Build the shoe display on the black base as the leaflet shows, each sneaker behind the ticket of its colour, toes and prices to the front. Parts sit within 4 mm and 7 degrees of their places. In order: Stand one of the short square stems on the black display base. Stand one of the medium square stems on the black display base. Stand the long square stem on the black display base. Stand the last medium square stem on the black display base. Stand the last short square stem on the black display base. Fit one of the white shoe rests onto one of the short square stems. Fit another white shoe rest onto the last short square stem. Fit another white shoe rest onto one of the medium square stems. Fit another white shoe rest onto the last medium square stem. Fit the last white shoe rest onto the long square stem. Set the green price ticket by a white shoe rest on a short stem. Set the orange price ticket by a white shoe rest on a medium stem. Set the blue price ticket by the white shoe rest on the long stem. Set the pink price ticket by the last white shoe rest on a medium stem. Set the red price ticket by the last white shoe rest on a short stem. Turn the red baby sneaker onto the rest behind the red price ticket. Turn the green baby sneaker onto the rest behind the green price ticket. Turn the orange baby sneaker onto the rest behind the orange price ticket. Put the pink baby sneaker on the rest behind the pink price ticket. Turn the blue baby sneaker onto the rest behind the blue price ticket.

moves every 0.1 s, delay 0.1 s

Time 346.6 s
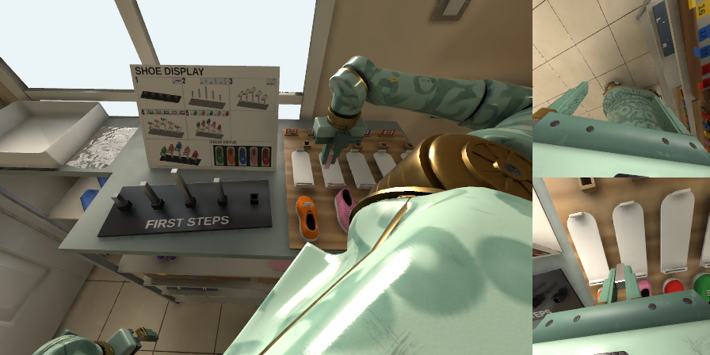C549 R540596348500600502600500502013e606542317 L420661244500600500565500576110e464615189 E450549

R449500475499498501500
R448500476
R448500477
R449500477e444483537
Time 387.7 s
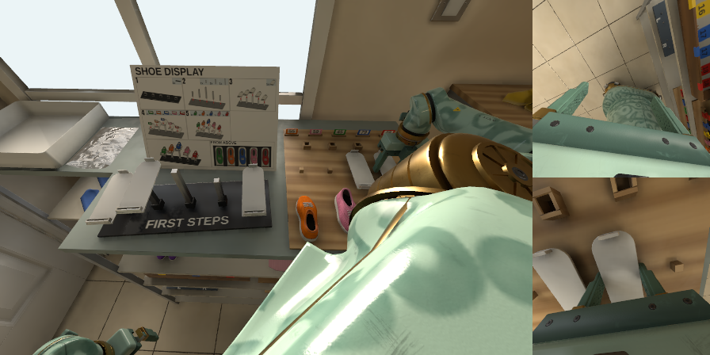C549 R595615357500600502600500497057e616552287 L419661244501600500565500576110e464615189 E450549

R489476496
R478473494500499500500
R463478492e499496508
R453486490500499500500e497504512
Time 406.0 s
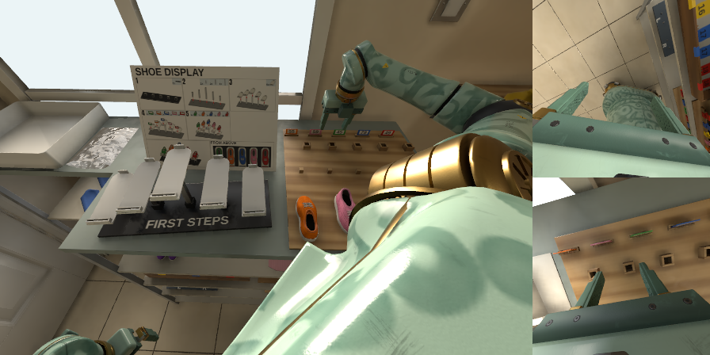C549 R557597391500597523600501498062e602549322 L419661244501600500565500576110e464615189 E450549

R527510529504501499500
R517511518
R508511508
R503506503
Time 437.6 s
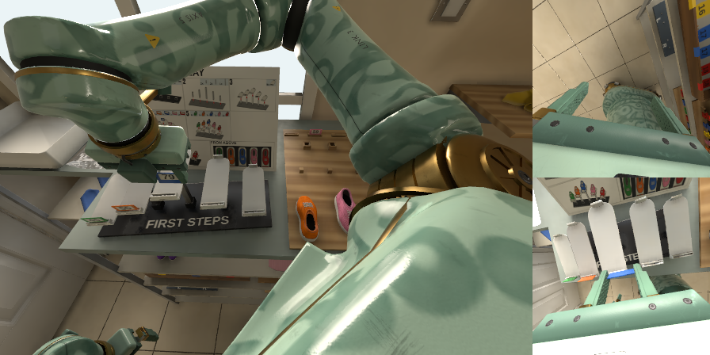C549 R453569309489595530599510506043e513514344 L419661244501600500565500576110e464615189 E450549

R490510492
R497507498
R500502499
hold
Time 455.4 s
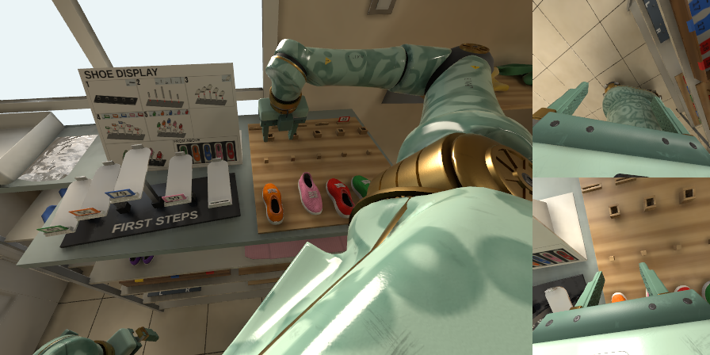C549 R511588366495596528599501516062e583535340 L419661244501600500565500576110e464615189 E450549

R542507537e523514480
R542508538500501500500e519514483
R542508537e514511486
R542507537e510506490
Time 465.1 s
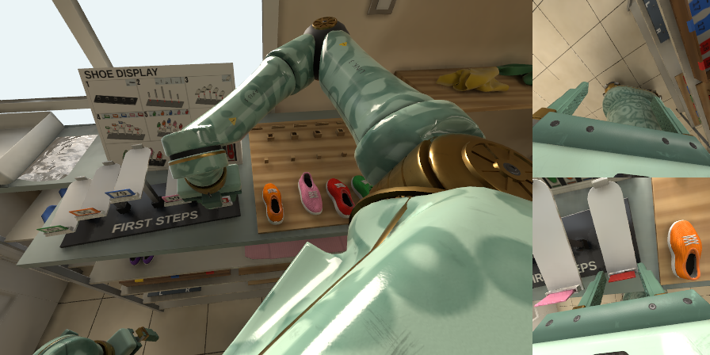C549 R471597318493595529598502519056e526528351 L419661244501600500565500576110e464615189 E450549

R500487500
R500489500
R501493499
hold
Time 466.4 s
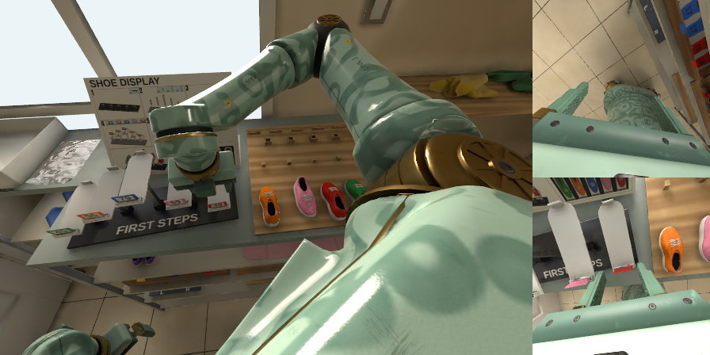C549 R469590320492595530598502519056e526528352 L416660247500600500565500576110e461615192 E450549

R500480500e504484496 L500480500e500479498
R500481499e503484496 L500480500e500479498
R500481499e503484496 L501480499e500479499
R500480500e504484497 L501480499e501479499
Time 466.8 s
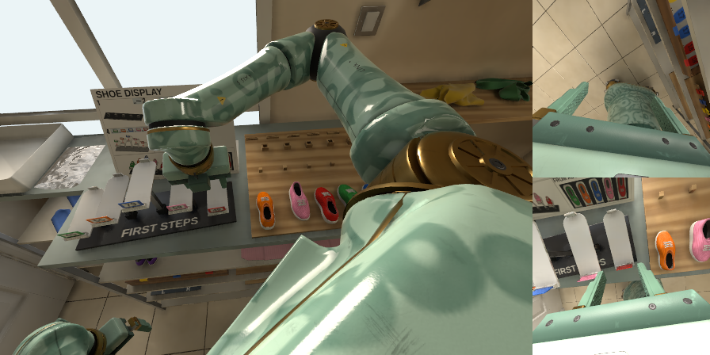C549 R466590322493595530598502519056e525530352 L414659249500600500565500576110e459614194 E450549

R500481501e504485497 L501482499e500479498
R500487500e503488497 L501487500e497479497
R500494500e501495498 L500493500e497486497
Re500501499
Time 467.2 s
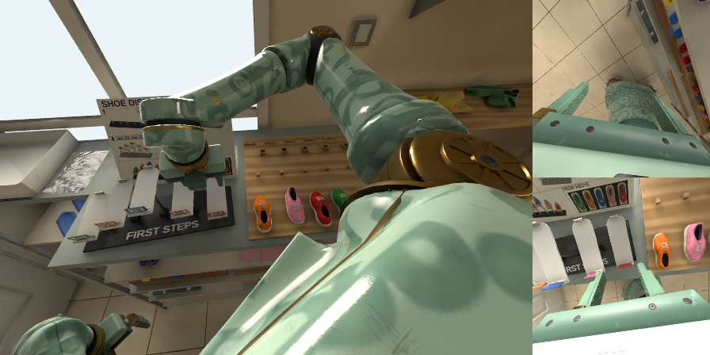C549 R464591324493595529598502519056e524532353 L412661251500600500565500576110e456614195 E450549

hold
hold
hold
R505501501499494500504
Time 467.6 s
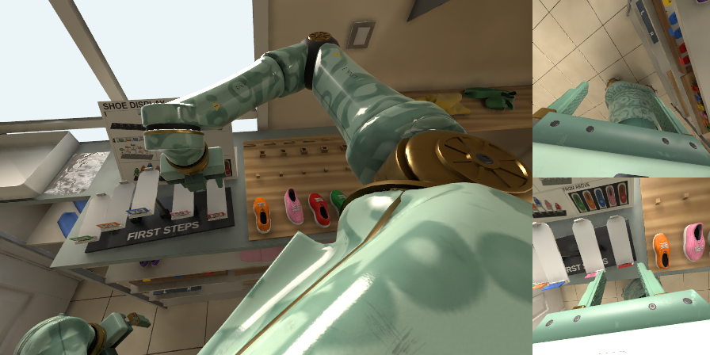C549 R463593325493595529598502519056e524534353 L411662251500600500565500576110e456614195 E450549

R510504503499487499500
R518507506498477499500
R525510508497468499500
R529512509497463498500
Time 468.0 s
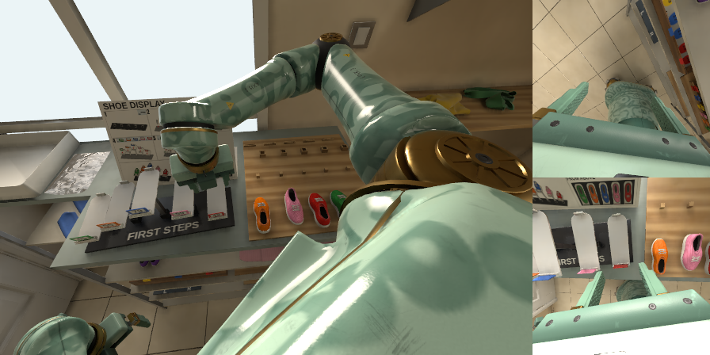C549 R468594326488596526593501538060e533535354 L411662251500600500565500576110e456614195 E450549

R530512509497462497500
R530512509497462497500
R530512508498462497500
R532512507499463496500
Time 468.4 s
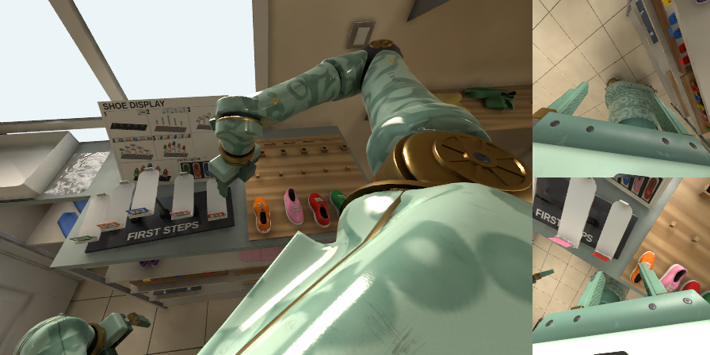C549 R480600330481597513558501581060e556537352 L411662251500600500565500576110e456614195 E450549

R533513506499463496500
R535513505499462496500
R536514505500462496500
R537514504501462496500
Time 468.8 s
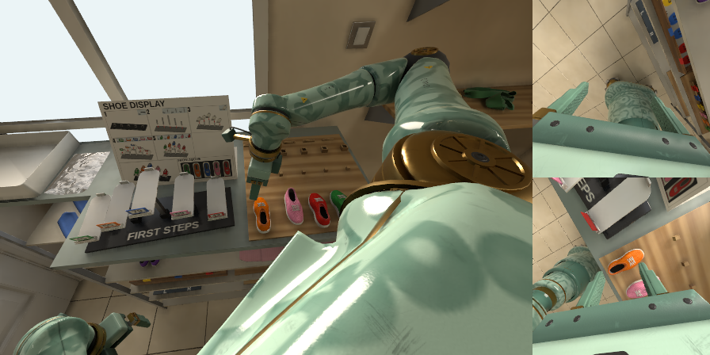C549 R494605333483598500505501600060e574538346 L411662251500600500565500576110e456614195 E450549

R538514504502462496500
R538513503502462496500
R538514503502461496500
R538514503503461496500e523501480
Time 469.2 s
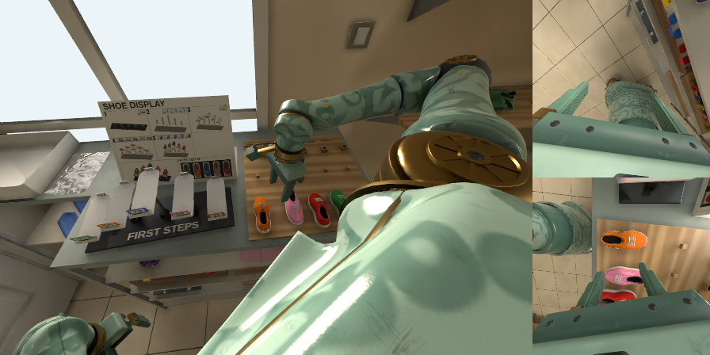C549 R510612335490599495451500587060e586539338 L411662251500600500565500576110e456614195 E450549

R538514503504462497500e523500478
R538514501504462498500e523499477
R538514499503462498500e521495477
R537513497504463498500e520493476
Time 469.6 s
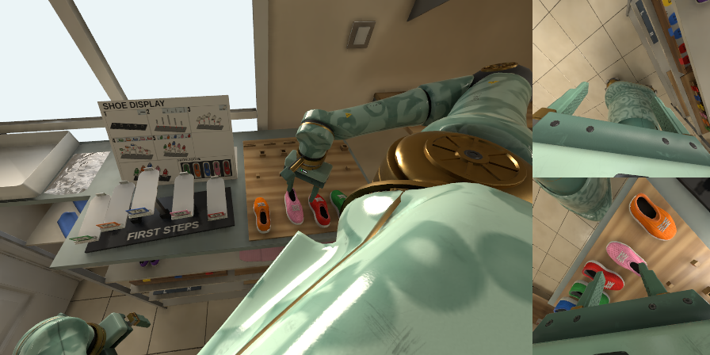C549 R527618336496600496411499547060e597539329 L411661251500600500565500576110e456614195 E450549

R535512495504466499500e519490475 L500500500
R527511495503473499500e513491482
R517511496502480499500e507494491
R509511498501489500500
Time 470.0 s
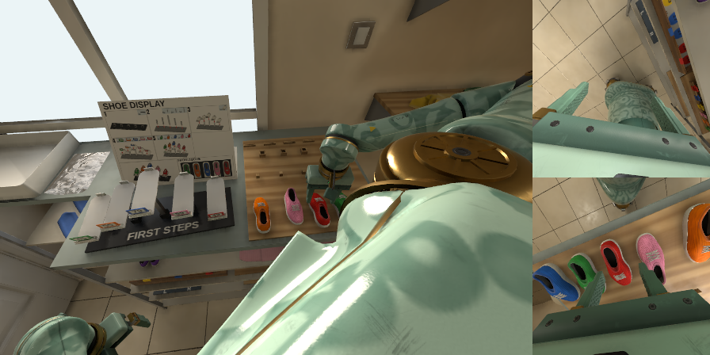C549 R541624334499600500400499499060e604535319 L411662251500600500565500576110e455614195 E450549

R505511499
hold
R501502500
R500500500
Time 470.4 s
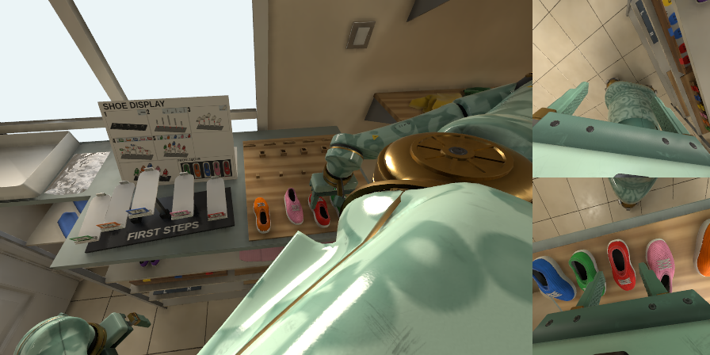C549 R544628333499600501401499489060e604535319 L411662251500600500565500576110e455614195 E450549

hold
hold
hold
R501507500
R502516501
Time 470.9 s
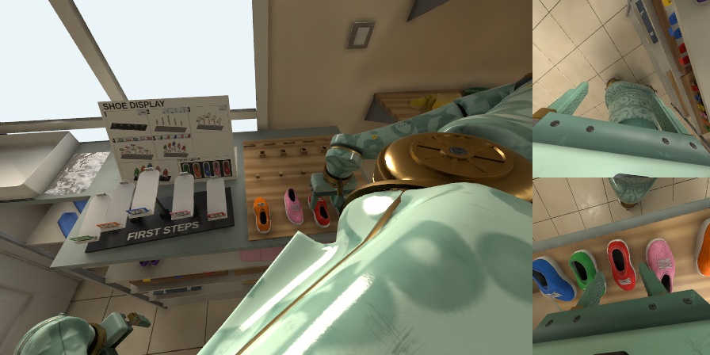C549 R544629333499600501401499489060e604535319 L411662251500600500565500576110e455614195 E450549

R502524501
R501528501
R500523500
R500514499501500500460
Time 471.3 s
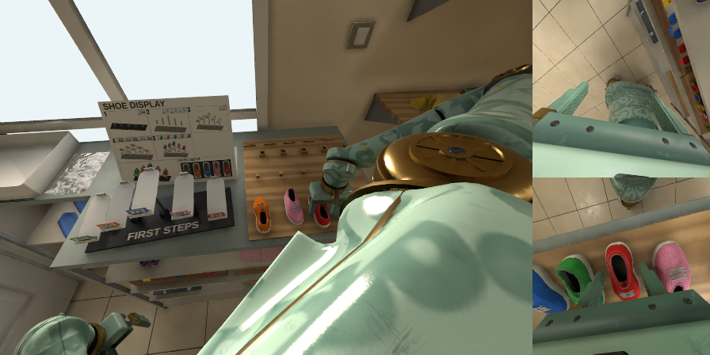C549 R544639334499600501401499489060e600537324 L411662251500600500565500576110e455614195 E450549

R500507499501500500460
R501502500500500500460
R500501500500500500490
R500499500500500500490
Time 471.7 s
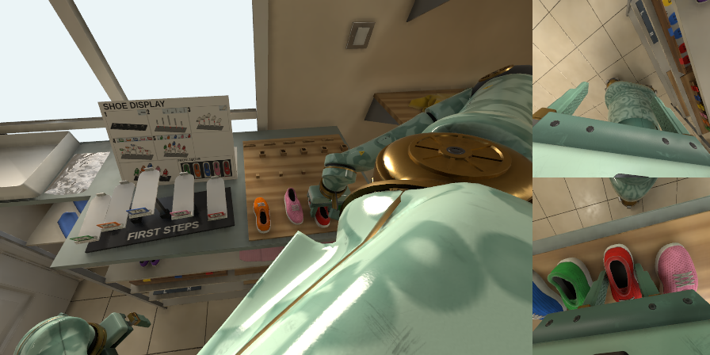C549 R544642334499600501401499489046e598538327 L411662251500600500565500576110e456614195 E450549

R500491500499500500490
R499481501500501500500
R492469504500507500500
R485463507500514500500
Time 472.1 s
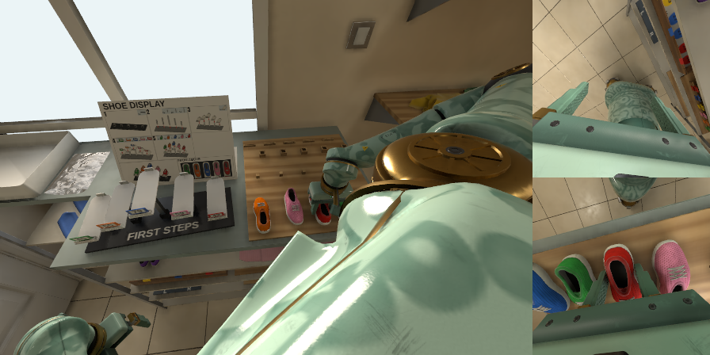C549 R544636334499600501400499491046e600537325 L411662251500600500565500576110e455614195 E450549

R481469508500518499500
R479478507500520500500
R475486506500525500500
R470490504500531500500
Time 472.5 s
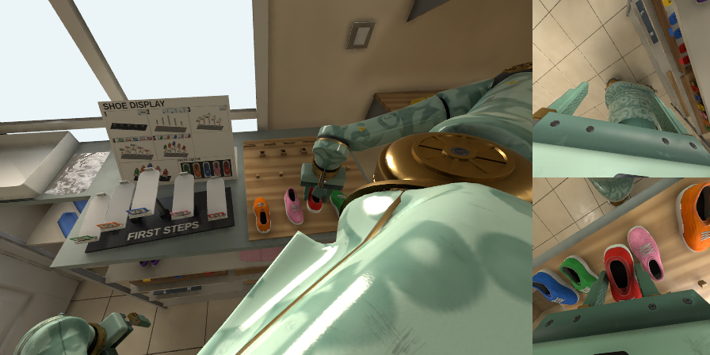C549 R536624337500600501402499519046e600536324 L411662251500600500565500576110e456614195 E450549

R466492503500536500500
R463493503500538500500
R461493503500539501500
R462494502500539501500
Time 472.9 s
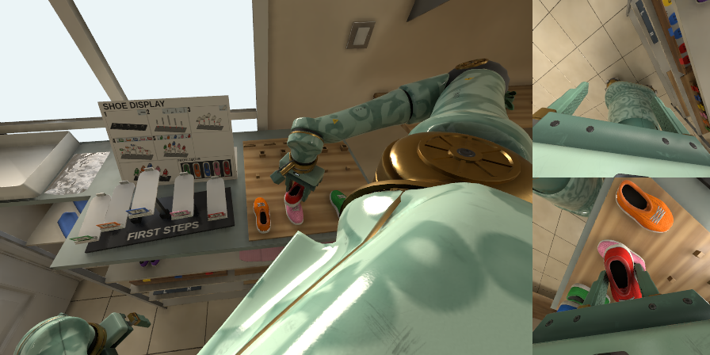C549 R523621339501600501421500562046e589539336 L411662251500600500565500576110e456614195 E450549

R462494503500539501500
R461494503500539501500
R462494503500539500500
R462494503500540500500e463500516
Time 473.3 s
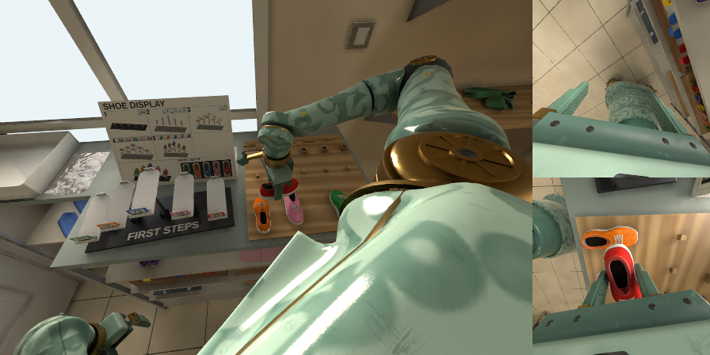C549 R504619340500600500476500597046e574541346 L411662251500600500565500576110e456614195 E450549

R462493503500540501500
R462493504501539501500
R463494503501539500500
R462493504500539500500
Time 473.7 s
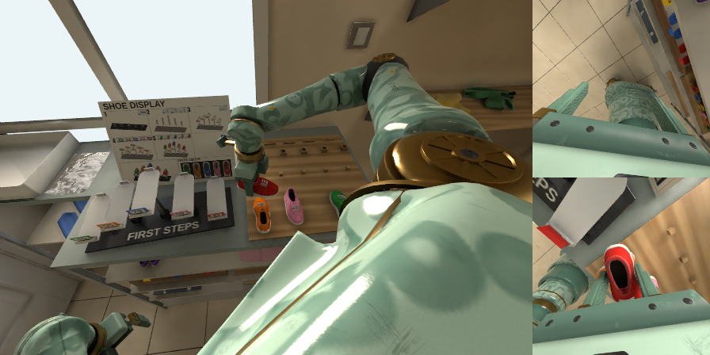C549 R488616342500600500534500594046e559542352 L411662251500600500565500576110e456614195 E450549

R461493504500540501500
R462494504501539501500
R463494504501539501500
R465495504500537500500
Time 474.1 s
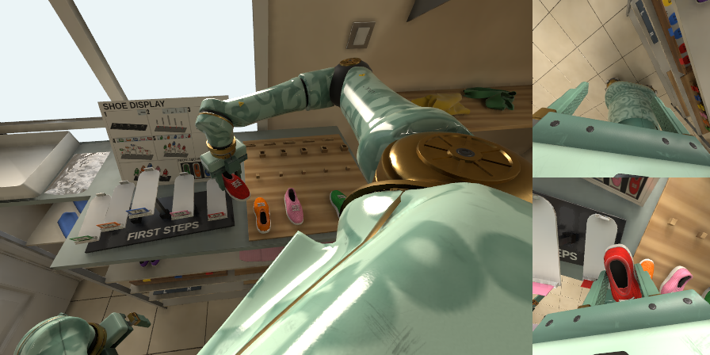C549 R471614344500600500581500558046e543545354 L411662251500600500565500576110e456614195 E450549

R472497503500530500500
R481500502501522501500
R490505501501512501500e490502499
R495508501
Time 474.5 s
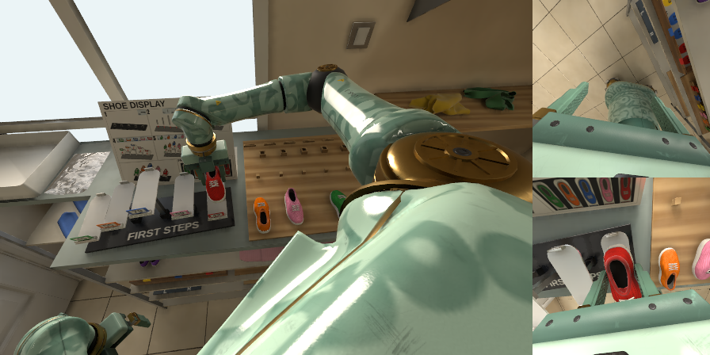C549 R460613345500600500598500521046e532547353 L411662251500600500565500576110e456614195 E450549

R497506500500501500500
hold
hold
hold
R501499500
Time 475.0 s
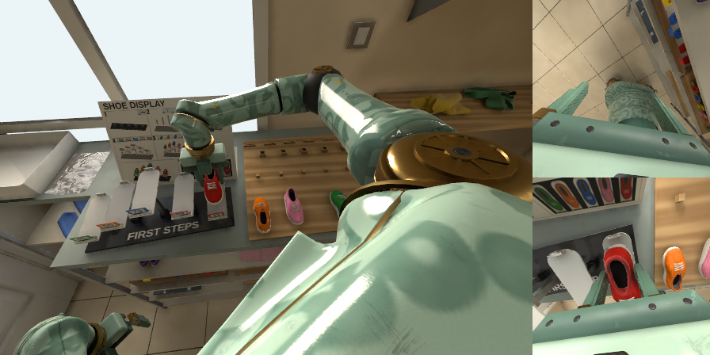C549 R459615345500600500598500519046e530548353 L411662251500600500565500576110e456614195 E450549

hold
hold
R500509501
R499518502500501500500
R499518502
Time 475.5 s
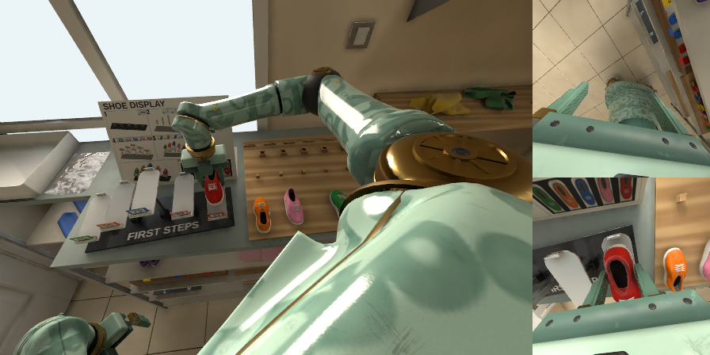C549 R459618346500600500598500519046e530549353 L411662251500600500565500576110e456614195 E450549

R500513501
R500509501
R500506501
R500504501
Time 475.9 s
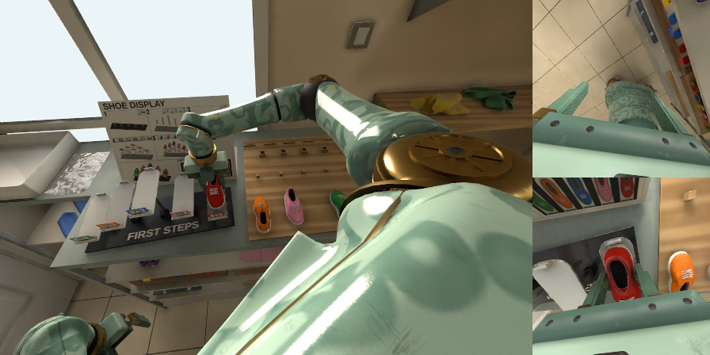C549 R459623347500600500598500519046e529552352 L411662251500600500565500576110e456614195 E450549

R500504500
R500503500
R500503500500500500515
R500502500500500500514
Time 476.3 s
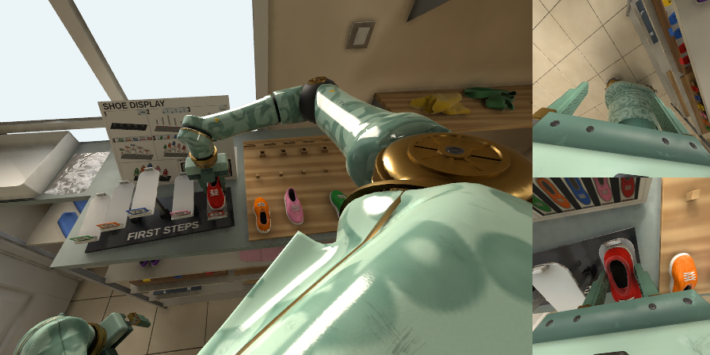C549 R459625347500600500598500519046e529553352 L411662251500600500565500576110e456614195 E450549

hold
R501499500
R501498500
R500491500
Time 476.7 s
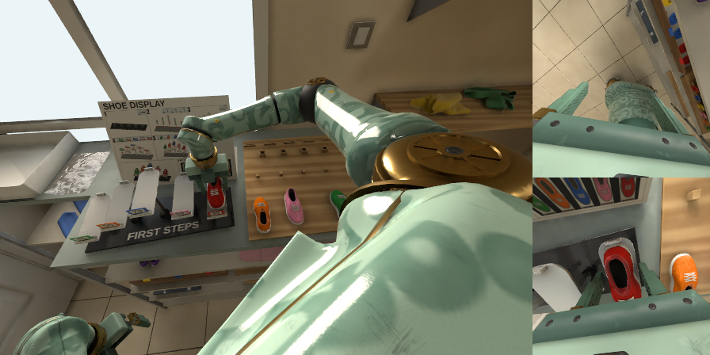C549 R459626347500600500598500519061e529553352 L411662251500600500565500576110e456614195 E450549

R500482500
R500468499
R500457499
R500456500
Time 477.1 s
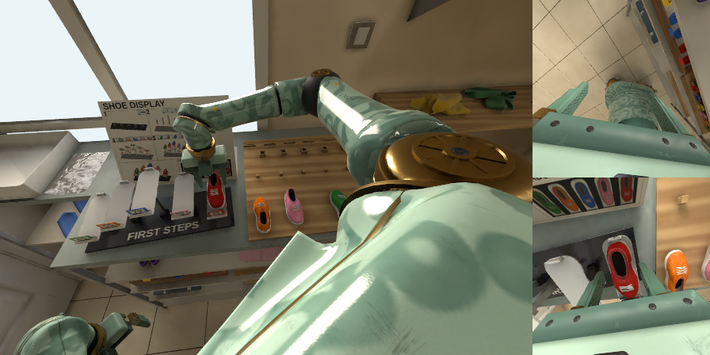C549 R459615347499600500598500519060e530549353 L411662251500600500565500576110e456614195 E450549

R500461500
R500473499
R500483500
R500492500
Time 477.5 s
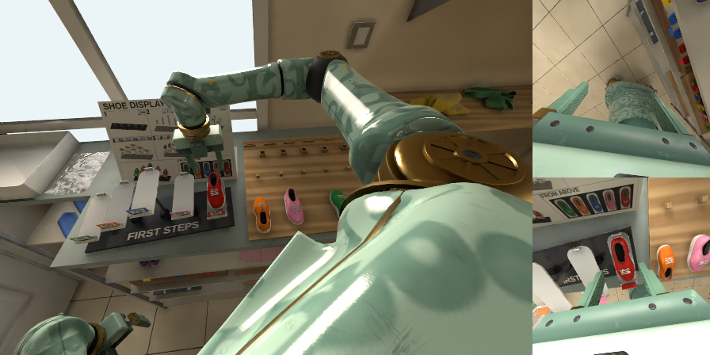C549 R459601347500600500598500519060e531542354 L411662251500600500565500576110e456614195 E450549

hold
hold
hold
B503507500
B507518500
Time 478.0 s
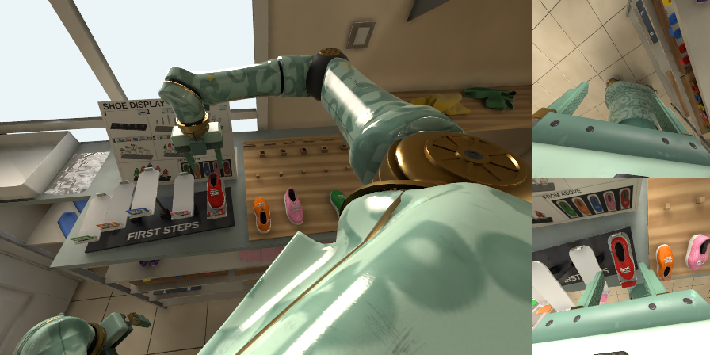C549 R459600347500600500598500519060e531541354 L411662251500600500565500576110e456614195 E450549

B512530500
B517541501
B520549501
B522555500
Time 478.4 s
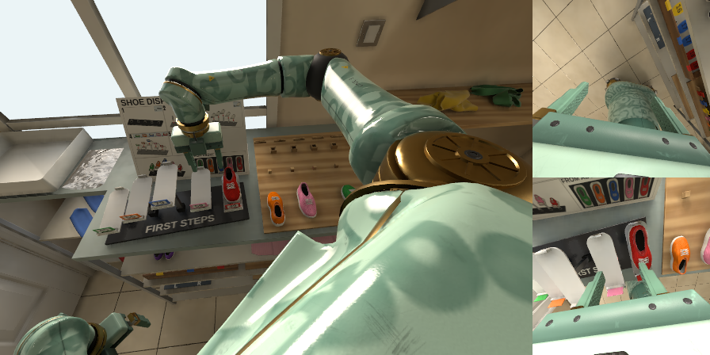C549 R459600347500600500598500519060e530541354 L411662251500600500565500576110e455614195 E450549

L500500499 B523557500
R500499499 B523557501
B522553501
B519546500
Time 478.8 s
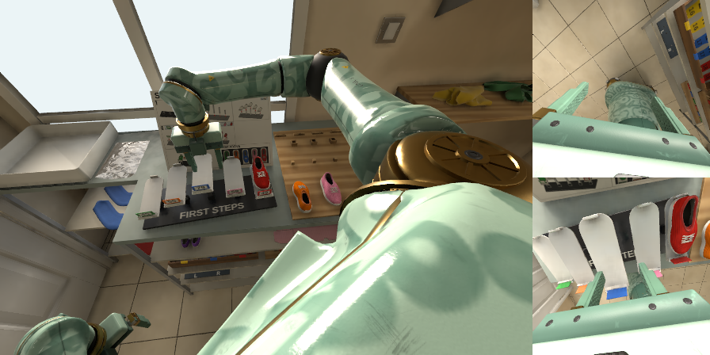C549 R459600347500600500598500519060e534541356 L411662251500600500565500576110e459614197 E450549

B515536500
B510524500
B505512500
hold
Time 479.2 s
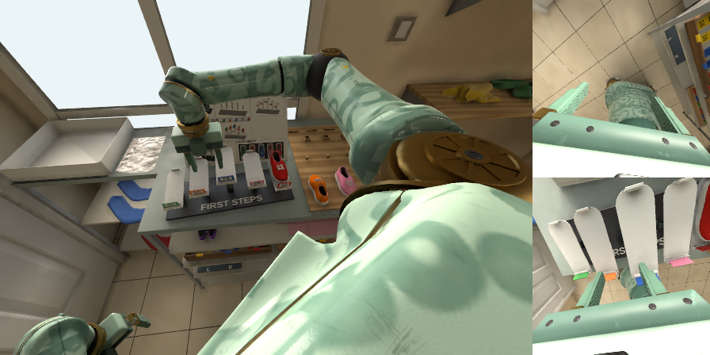C549 R459600347500600500598500519060e532541355 L412662251501600500565499576110e457614196 E450549

hold
hold
hold
hold
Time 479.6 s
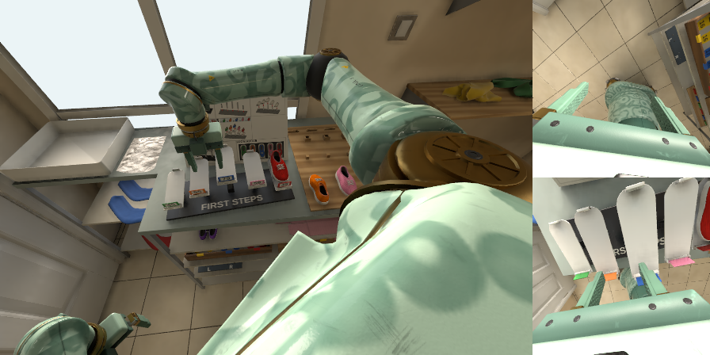C549 R459600347500600500598500519060e531541354 L411662251500600500565500576110e456614195 E450549

hold
R508495501500504500500
R515490501500509500500
R524486502500514500500
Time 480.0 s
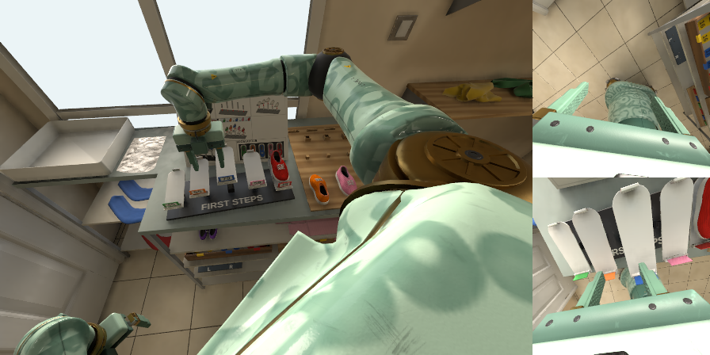C549 R461599347500600500599500515060e532540354 L411662251500600500565500576110e456614195 E450549

R531487503500518500500
R538494504500522500500
R544501504499526500500
R549507504499529499500
